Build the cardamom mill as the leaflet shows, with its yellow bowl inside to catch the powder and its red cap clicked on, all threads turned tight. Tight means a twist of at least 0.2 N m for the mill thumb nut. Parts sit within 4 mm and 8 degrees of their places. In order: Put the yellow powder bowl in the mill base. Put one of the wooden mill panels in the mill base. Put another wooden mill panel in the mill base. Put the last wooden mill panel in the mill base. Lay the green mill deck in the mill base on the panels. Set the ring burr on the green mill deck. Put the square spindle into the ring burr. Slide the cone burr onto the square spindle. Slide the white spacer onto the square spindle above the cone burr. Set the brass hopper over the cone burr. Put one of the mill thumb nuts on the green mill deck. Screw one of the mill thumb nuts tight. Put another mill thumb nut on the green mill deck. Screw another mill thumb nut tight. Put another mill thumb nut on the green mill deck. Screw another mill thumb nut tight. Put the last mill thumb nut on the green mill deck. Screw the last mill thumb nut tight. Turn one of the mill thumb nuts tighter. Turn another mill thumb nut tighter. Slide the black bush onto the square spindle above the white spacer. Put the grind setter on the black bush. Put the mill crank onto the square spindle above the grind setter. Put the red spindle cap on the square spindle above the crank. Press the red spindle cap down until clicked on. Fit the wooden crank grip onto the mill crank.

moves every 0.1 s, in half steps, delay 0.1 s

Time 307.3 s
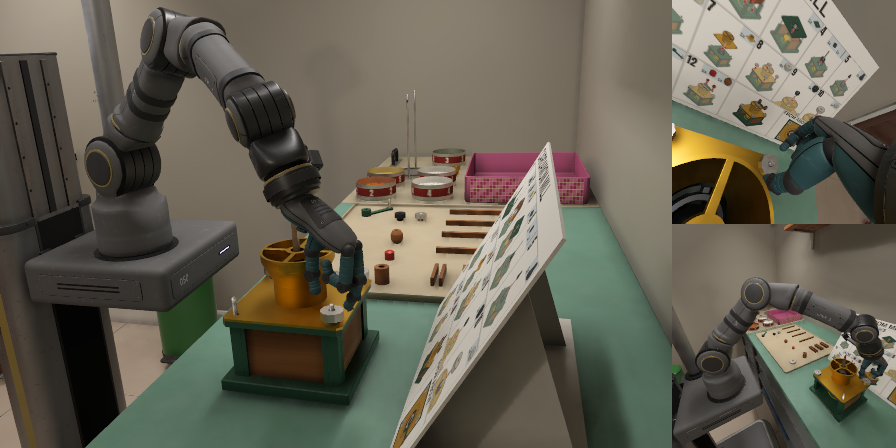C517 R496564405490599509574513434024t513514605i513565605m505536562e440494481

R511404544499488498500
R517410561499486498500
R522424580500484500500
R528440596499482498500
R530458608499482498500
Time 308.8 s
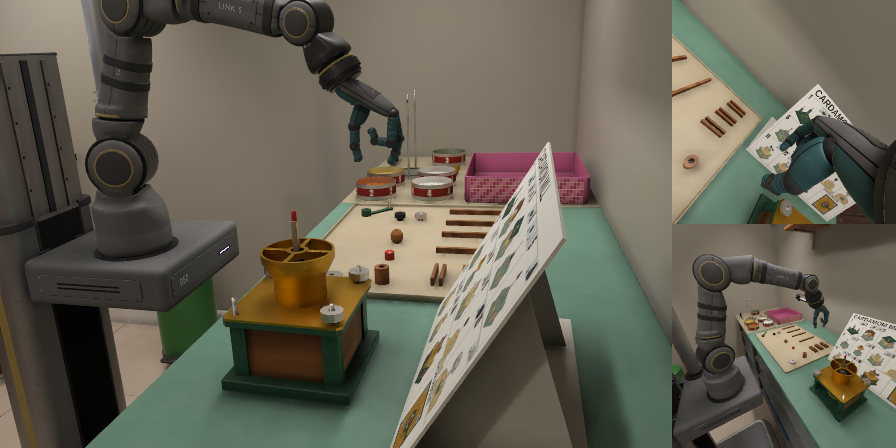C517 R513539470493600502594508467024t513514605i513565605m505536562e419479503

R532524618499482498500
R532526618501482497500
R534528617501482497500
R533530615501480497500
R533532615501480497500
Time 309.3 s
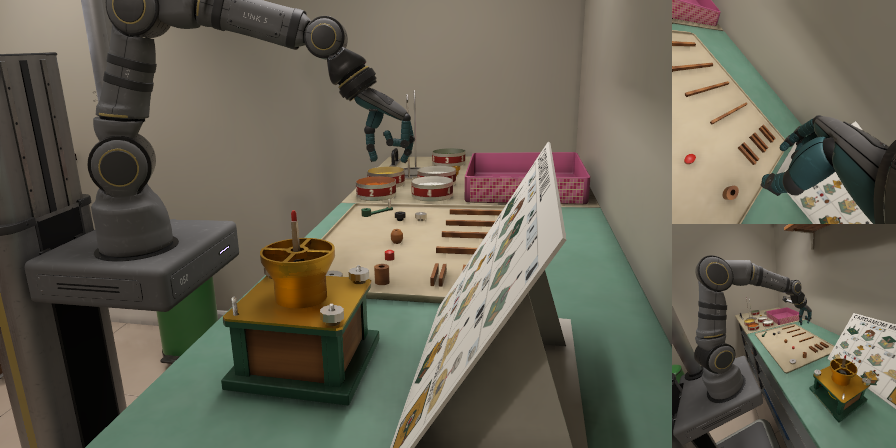C517 R521544498494600501598506481024t513514605i513565605m505536562e422479507

R531532616501482497500
R531534616501482497500e537518538
R531536614501482497500
R532540614501482497500
R531542612501482497500
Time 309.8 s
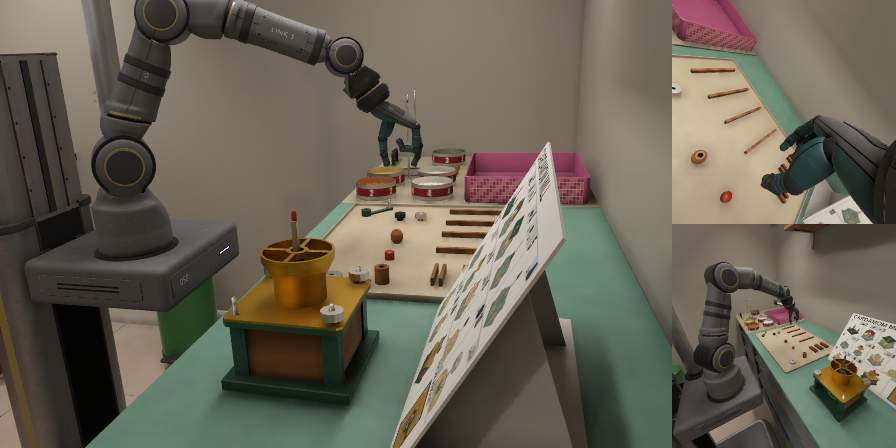C517 R528552525496600500600504496024t513514605i513565605m505536562e430483514

R531544612501482497500
R529546611501482497500
R529550611501482497500
R530554608501482497500
R530558604501482497500
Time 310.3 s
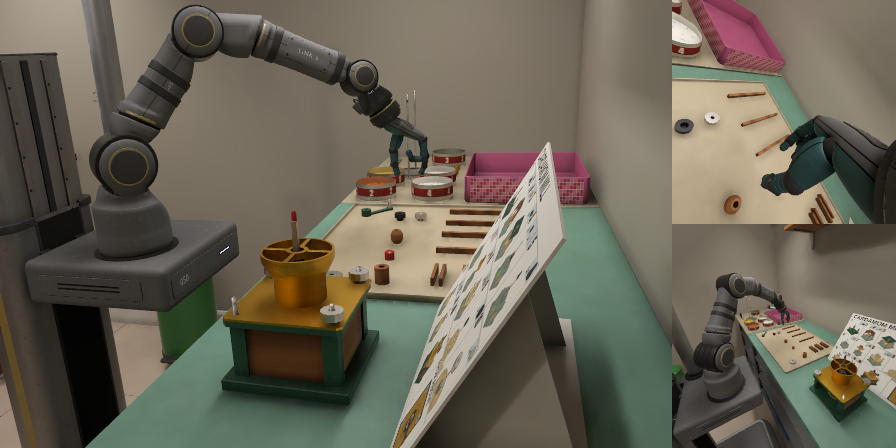C517 R535561549497600499600503509024t513514605i513565605m505536562e440491524

R527564598501480497500
R525568590503482496500
R521566577503484496500
R517560561501486497500
R511548544501488497500
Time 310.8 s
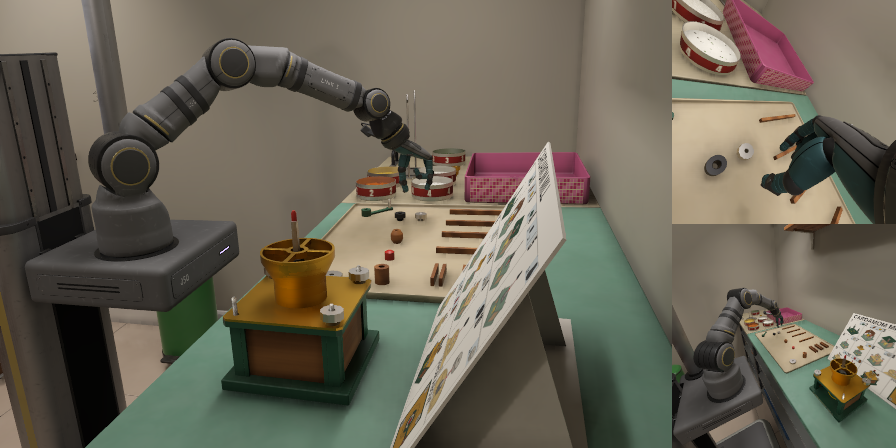C517 R542578574499600500597502524024t513514605i513565605m505536562e450505534

R508538530501492497500
R504522513
hold
hold
hold
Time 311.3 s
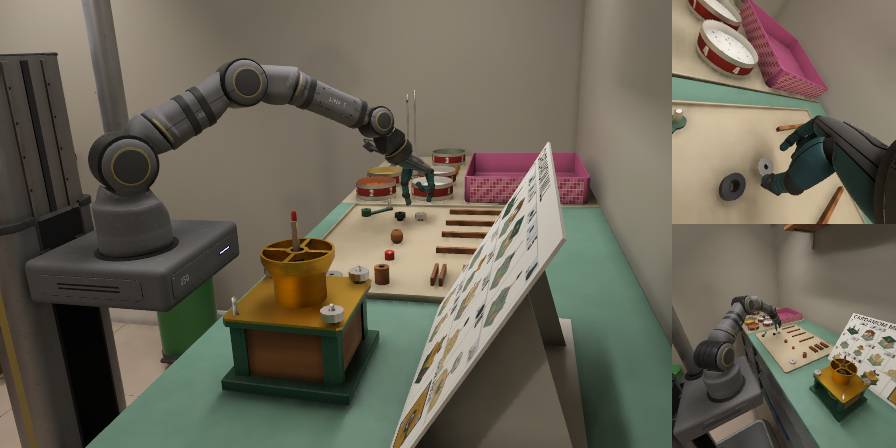C517 R544586581500600500595500530024t513514605i513565605m505536562e453513537

hold
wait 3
R500506496
R502518495
R504530494
R504538496
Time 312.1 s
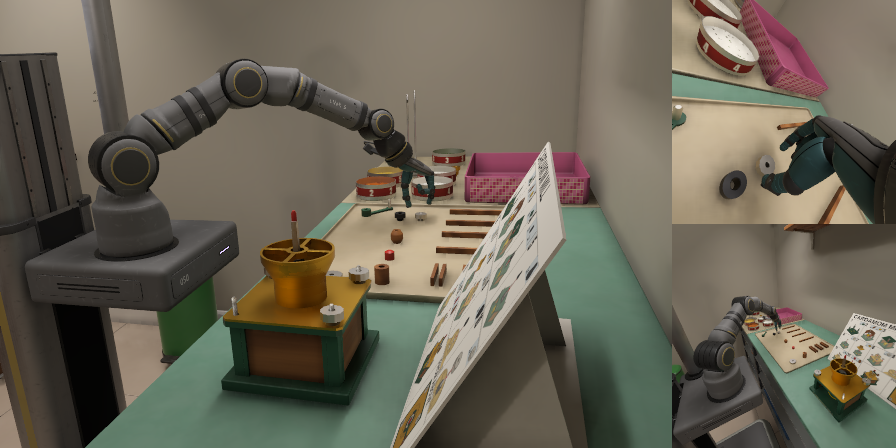C517 R544588580500600500596500530024t513514605i513565605m505536562e454513537

R501536497
R499528498
R499516498
hold
hold
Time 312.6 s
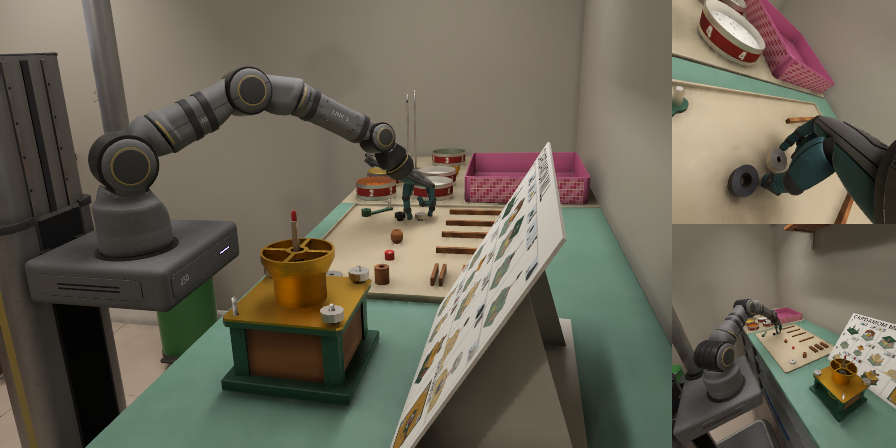C517 R544594580500600500595500530024t513514605i513565605m505536562e455517537

Rt500504500i500498500
Rt500506500i500496500
Rt500506500i500496500
Rt500505500i500496500
Rt500505500i500496500
Rt500505500i500496500
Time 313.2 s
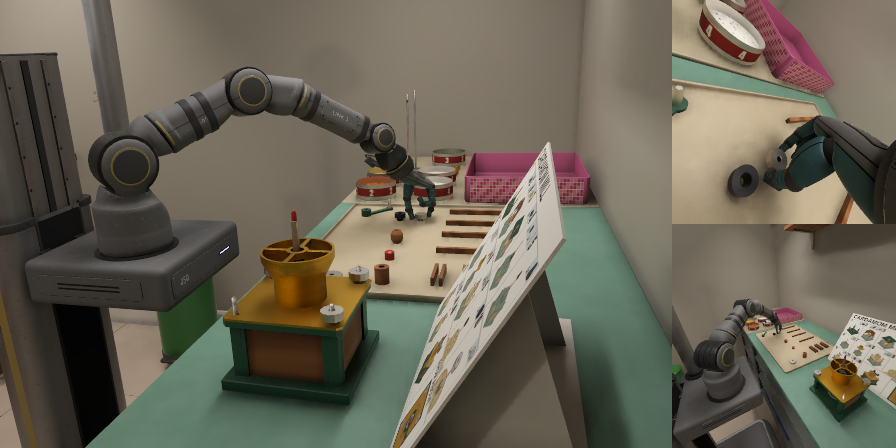C517 R544594580500600500596500530016t513520605i513561605m505536562e455517537

Rt500505500i500496500
Rt500501500i500499500
Rt500505498i500495499m500500499
Rt501509497i501491498m500500497
Rt501511497i501489497
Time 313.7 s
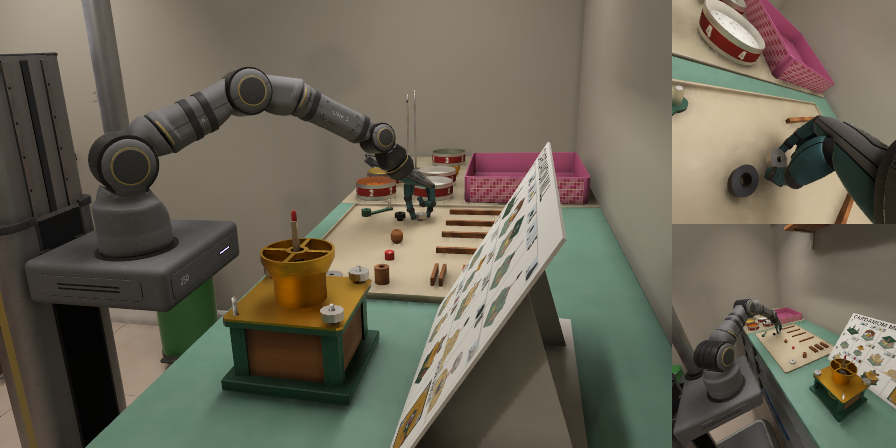C517 R544594580500600500596500530012t513523605i513559605m505536562e455517537

Rt500509497m500500497
Rt500510497i501489497m500500497
hold
Rm500500497
hold
R499496498
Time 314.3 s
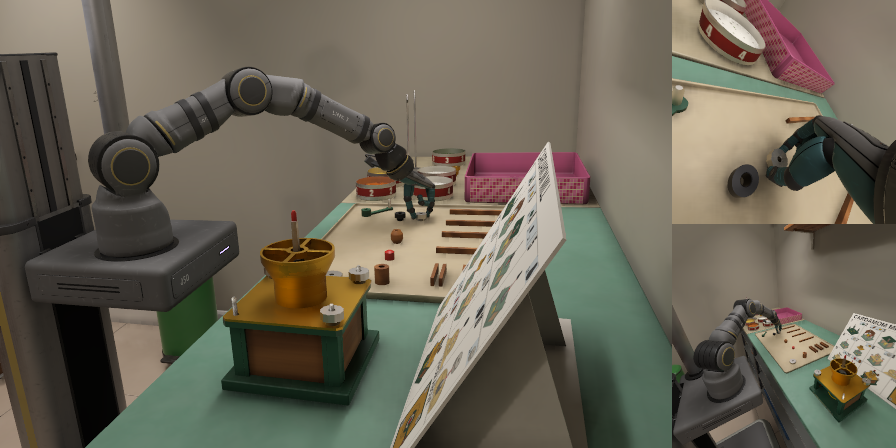C517 R544594580500600500596500530010t513524604i513557605m505537556e455517537

R500486496m500500498
R499474489501502502500
R497458477501504502500
R494448461500506500500m500501499
R489436443500508500500
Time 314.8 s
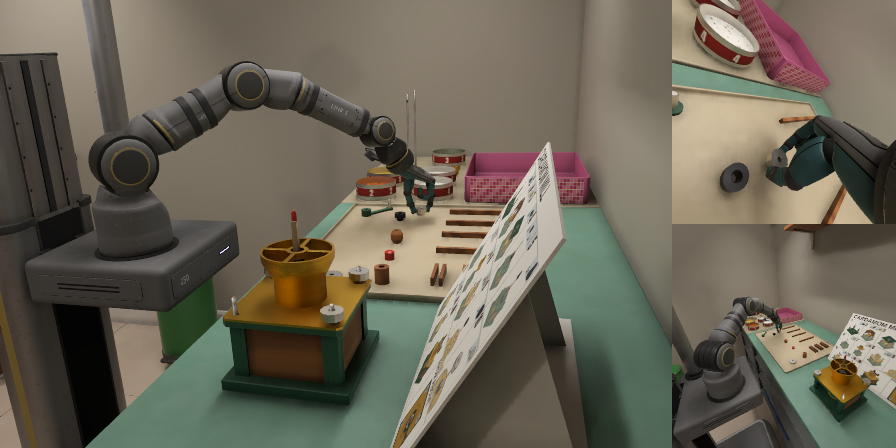C517 R544591579499600500596501529010t513524604i513557605m505537554e455514536

R487428424500510500500
R483428408500514500500
R481432395500516500500
R478438388500516500500
R478442386501516502500
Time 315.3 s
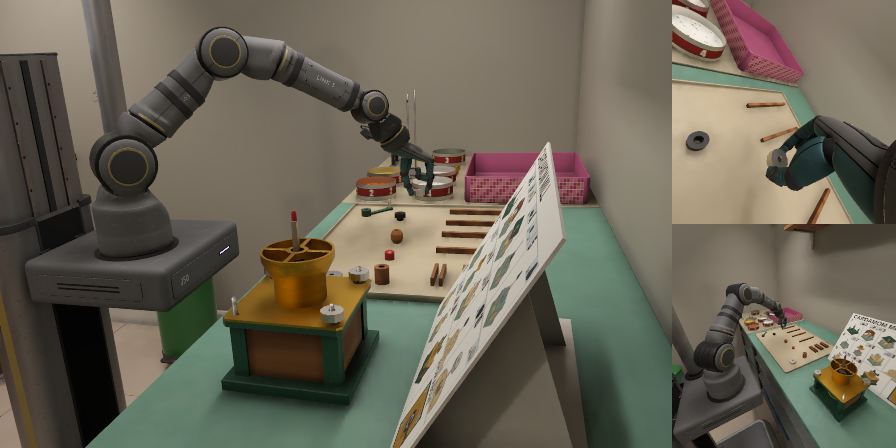C517 R541576561500600500598500520011t513524604i513557605m505537553e448499528

R476444385501516502500
R476444385499516503500
R471446385498516501500
R471446385498516501500
R469448386500516500500
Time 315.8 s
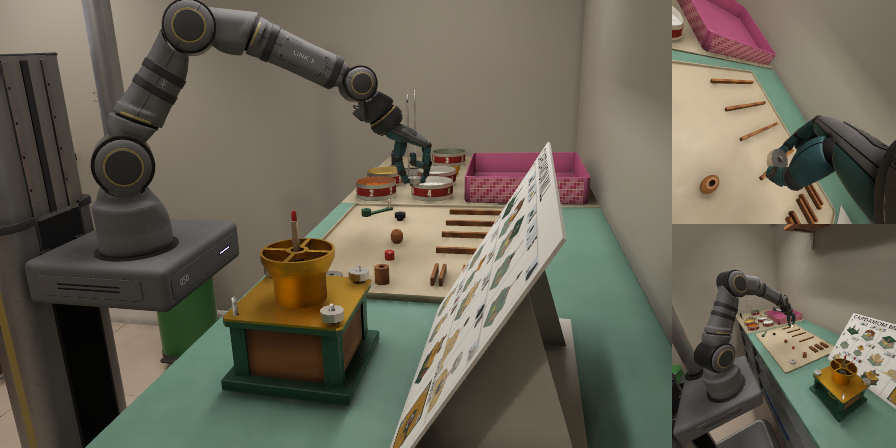C517 R535562532500600500600500506011t513524604i513557605m505537553e438487517

R467450385500516500500
R462452385500516500500
R461452386498516501500
R459454386499516503500
R456456386499516503500
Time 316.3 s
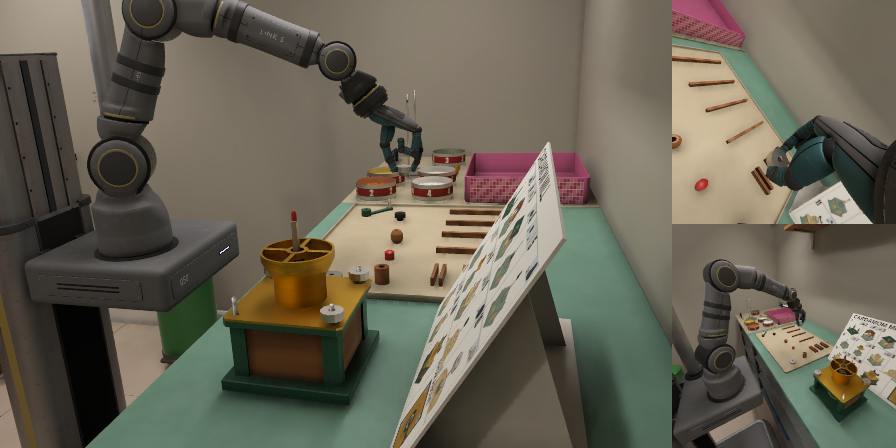C517 R526550506500600500600500493011t513524604i513557605m505537553e426481508

R453458387501516502500
R449460389500516500500
R446462388500516500500
R443464390500516500500
R440466389500518500500
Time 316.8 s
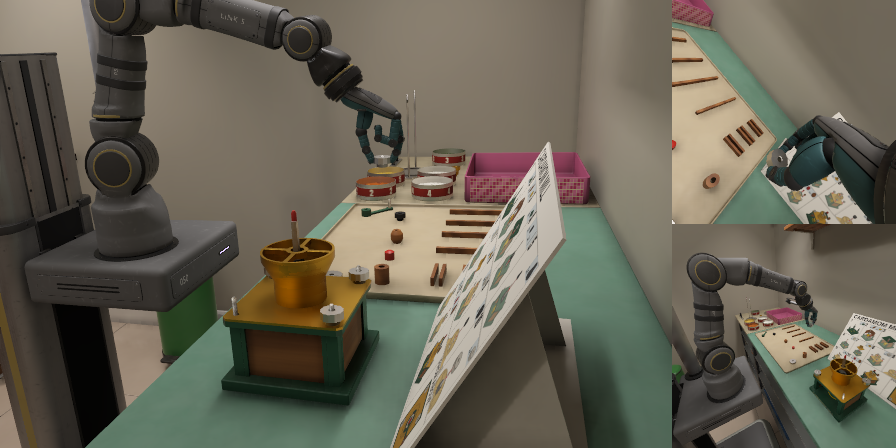C517 R515541480500600501598500481011t513524604i513557605m505537553e416478504

R437468393498518501500
R433472393498516501500t499510498m500500499
R431476394499516503500
R427482395501516502500
R427486395500516500500
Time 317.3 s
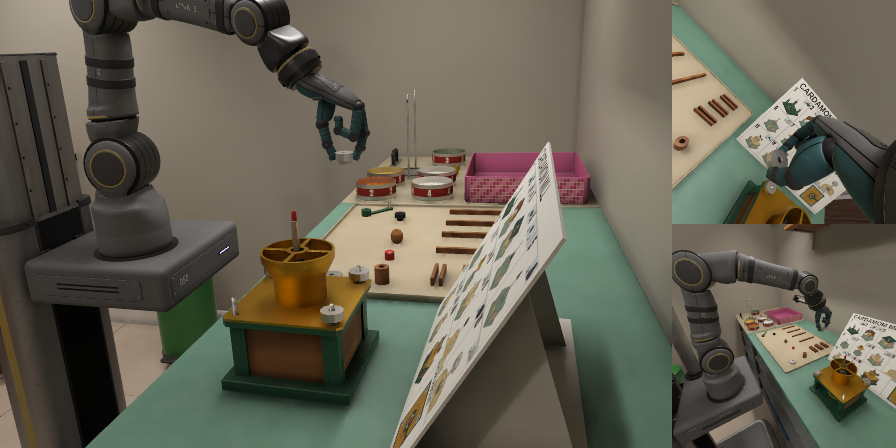C517 R499534456500600500595500468011t512524604i513557605m505537553e408477502

R424492397500516500500
R423500400498516501500
R422512403499516503500
R423524404500516500500
R428540411500516500500
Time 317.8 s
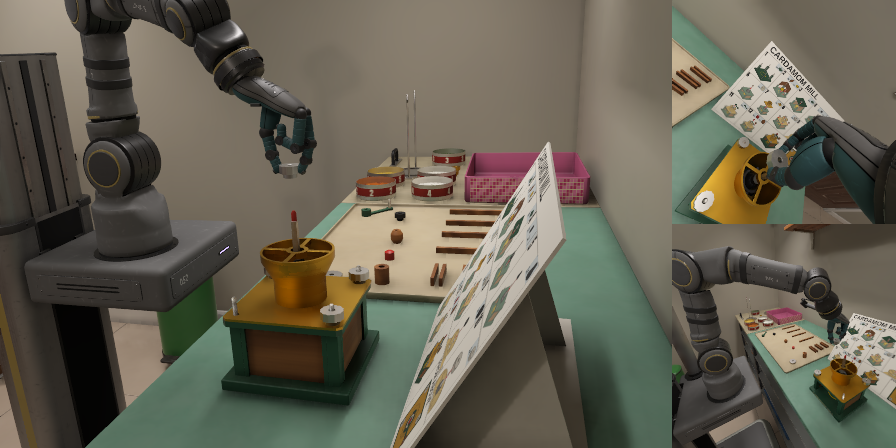C517 R482534433499600500590501456011t511524604i513557605m505537552e406477500

R432554418500518500500
R442574433499516503500
R452586444498516501500
R466588459498514501500
R475582472500512500500
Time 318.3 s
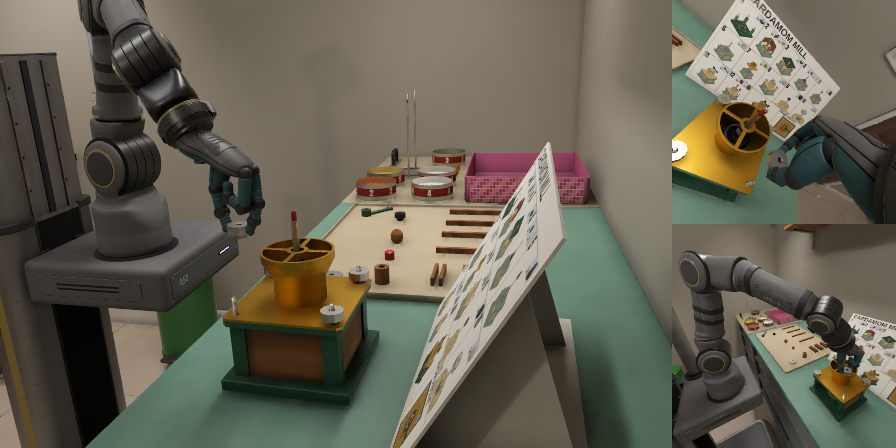C517 R468550416500600500583501445011t511524604i513557605m505537552e412478496

R486566485500508500500e532508484
R494548492500506500500t502510497
R499526498
R500512500
hold
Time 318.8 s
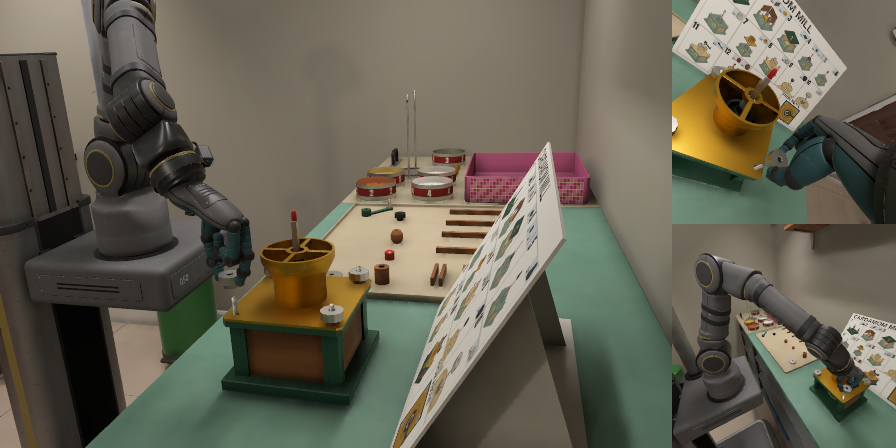C517 R465561413500600501580501440011t512524604i513557605m505537552e419480492

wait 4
R503500501
hold
R503500501
hold
hold
R500502500
R501506502
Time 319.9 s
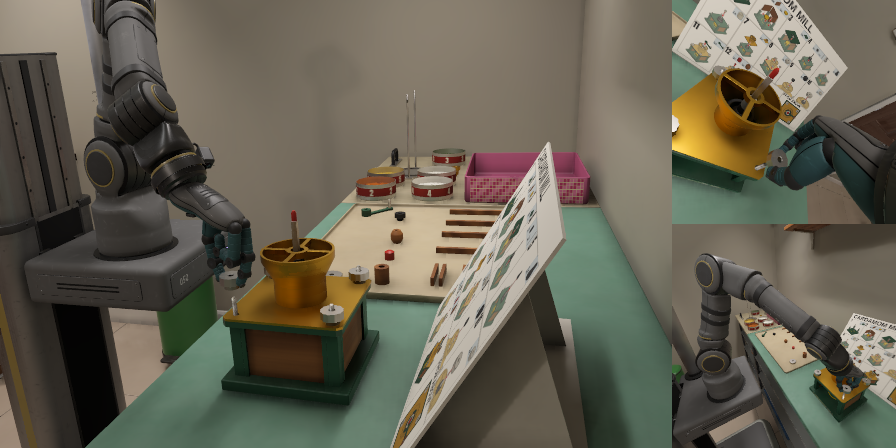C517 R465562413500600500580501440011t513524604i513557605m505537552e419480492

R501510502
R502512504
R501512502
R501512502
R500512500
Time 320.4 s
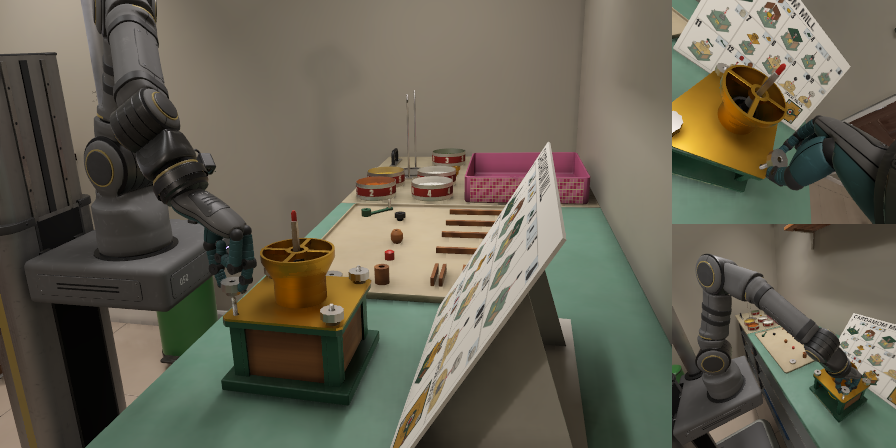C517 R465564414500600500580501440011t513524604i513557605m505537552e419480492

R500512500
R500514500
R500514500
R502514499
R502512499
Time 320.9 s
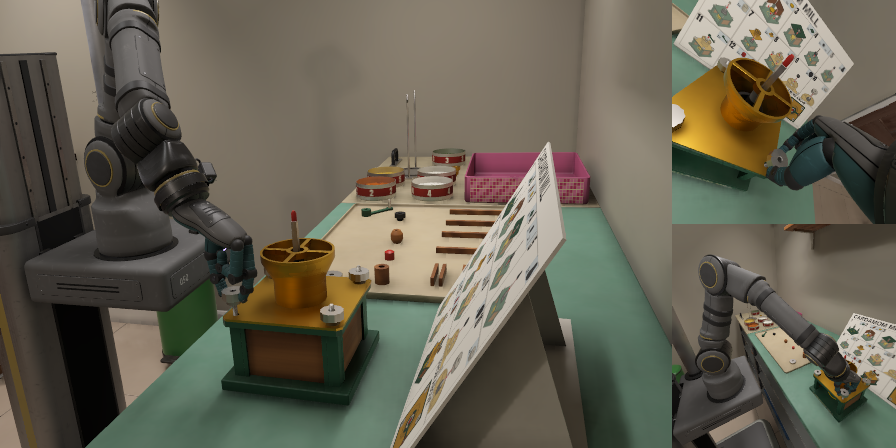C517 R465568414500600500580501440011t513524604i513557605m505537552e420481491

R502512499t500510498
R500512500
R500510500
hold
hold
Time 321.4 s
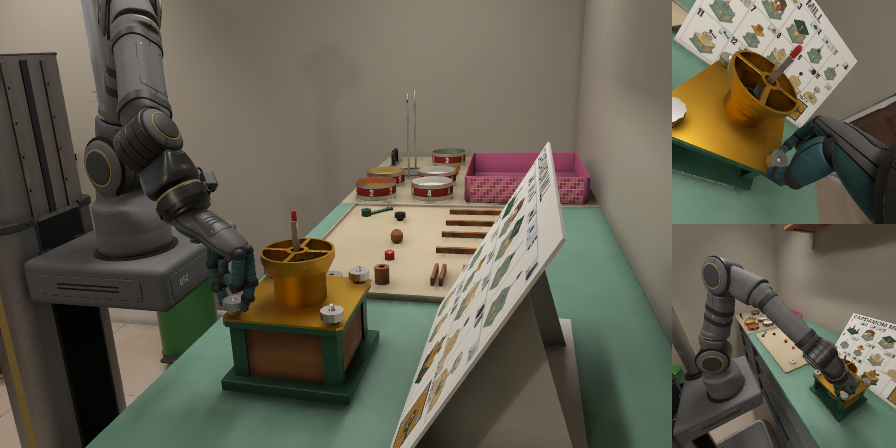C517 R465570414500600500580501440011t512524605i512557605m505537552e422481490

hold
Rt500505499i501494499
Rt500499500i500499500
Ri500501500
Rt500498500i500501500
Rt500498500i500502500
Rt500497500i500502500
Rt500492500i500507500m500499504
Ri500506500m500500505
Rt501494500i501503500m500500505
Rm500500505
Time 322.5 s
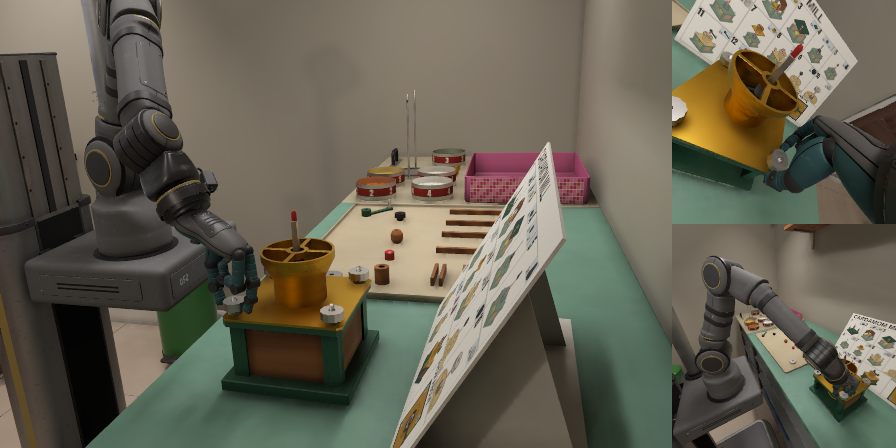C517 R465570414500600500580501440022t512517605i512565605m505537555e422481490

Ri500499500m500500505
hold
hold
Rm500500501
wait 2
R507500496499500498500
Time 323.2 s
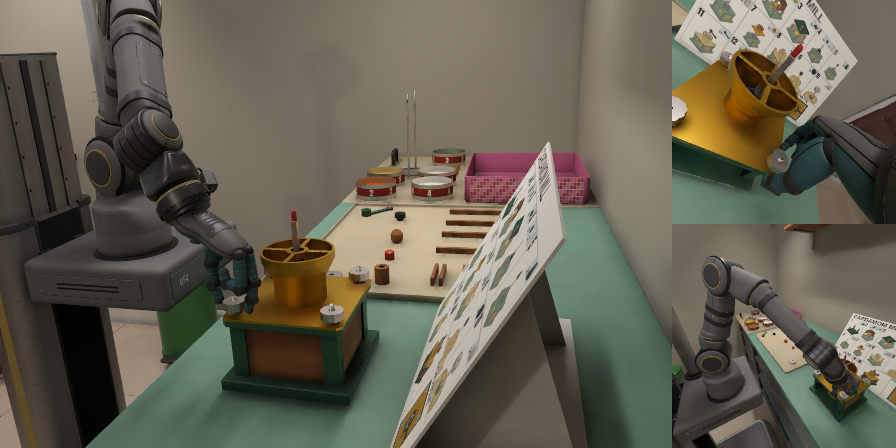C517 R465570414500600500580501440024t513514605i513565605m505537562e422481490

R513500494
R522500496
R531498500
R534500501
R534500496t500502500
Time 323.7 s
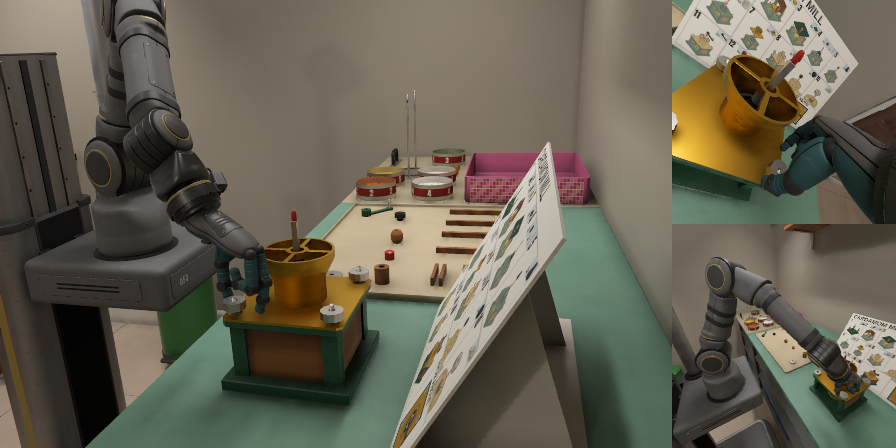C517 R470570414500600500580500440026t513512605i513565605m505537562e423482489

R529500486
R524500477t500505499
R512500470t499506499
R501500466t497507499
R484500468t495505499
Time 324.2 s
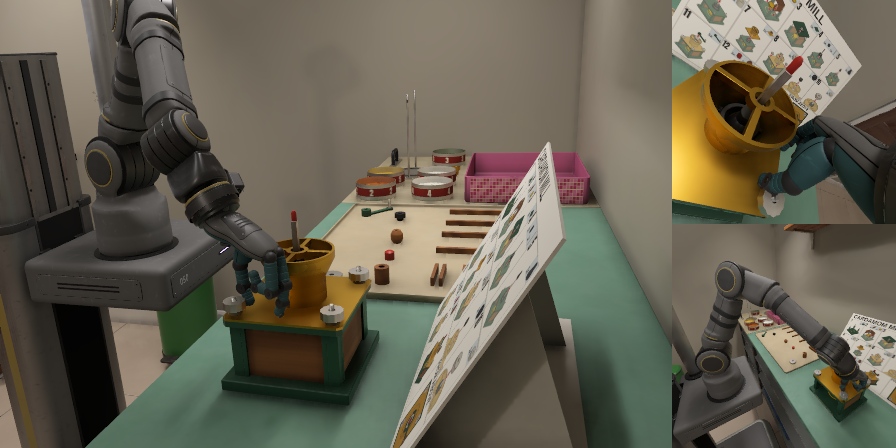C517 R475570410500600500580500440024t517514604i513565605m505537562e428484487

R472500476t493502500
R465500488
R465500502t493495501
R471502514t496491501
R479502524t498490501
